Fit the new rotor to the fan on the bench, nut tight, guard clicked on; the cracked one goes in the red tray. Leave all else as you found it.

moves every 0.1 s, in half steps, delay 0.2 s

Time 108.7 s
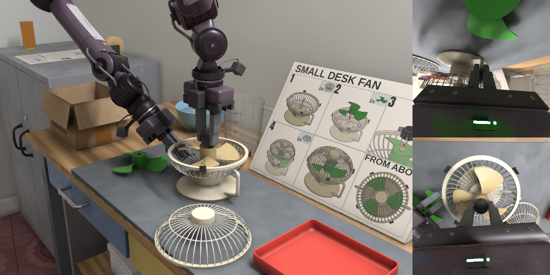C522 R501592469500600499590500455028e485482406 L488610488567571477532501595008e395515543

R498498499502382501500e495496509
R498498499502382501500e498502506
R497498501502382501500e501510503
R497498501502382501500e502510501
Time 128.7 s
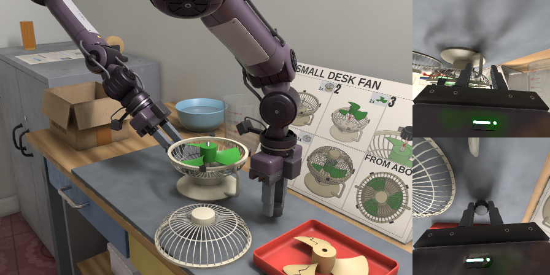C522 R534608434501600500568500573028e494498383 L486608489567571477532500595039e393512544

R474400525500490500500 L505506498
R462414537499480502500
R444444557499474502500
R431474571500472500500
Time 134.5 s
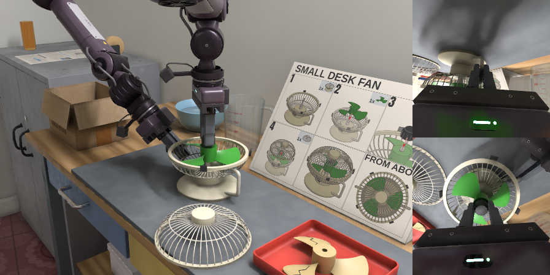C522 R501592469500600500480500598038e489502400 L488610488567571477532501595008e396513543

hold
hold
R499498497502500501500
hold
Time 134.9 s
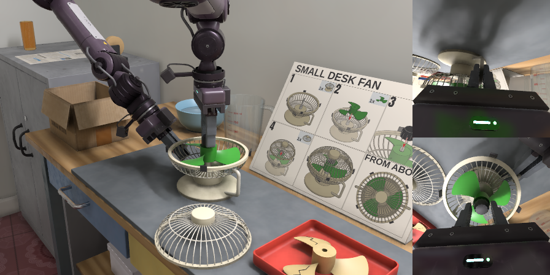C522 R501593469500600500480500598039e489502400 L488610488567571477532501595008e396513543

hold
hold
R499498497500450500500
R499498497500400500500e497472516
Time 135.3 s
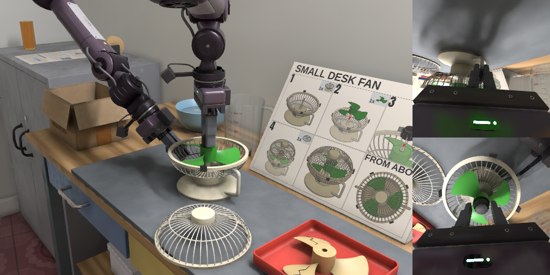C522 R502593469500600500475500597039e489502400 L488610488567571477532501595008e396513543

R497498497500384500500e493454519
R497498497500382500500
R499498496500382500500
R499498496502382501500
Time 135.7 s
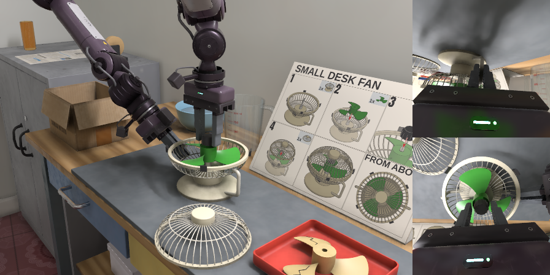C522 R501593469500600500409500542039e489494402 L488610488567571477532501595008e396513543

R499498497502382501500
R497498497501382498500e490472518
R499498497501382498500
R499498497500382500500e484466522
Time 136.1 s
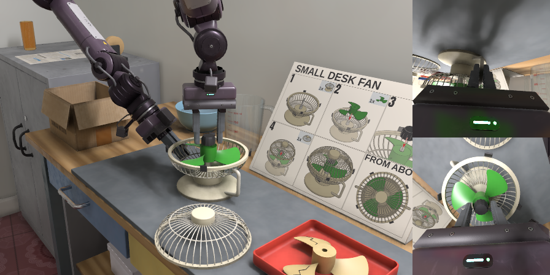C522 R501593469500600500406500466039e487488404 L488610488567571477532501595008e395513543

R499500496500382500500e488478517
R499498496500382500500e492490510
R499498496500382500500e498504506
R499498497502382501500e498504506
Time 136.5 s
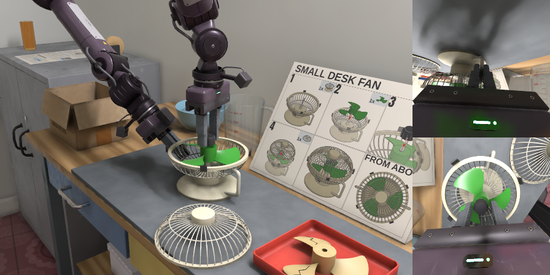C522 R501593469500600499468499405039e485482407 L488610488567571477532501595008e396513543

R499498497502382501500e498502506
R499498497501382498500e498504506
R499498497501382498500e502510501
R497500497500382500500e499504504
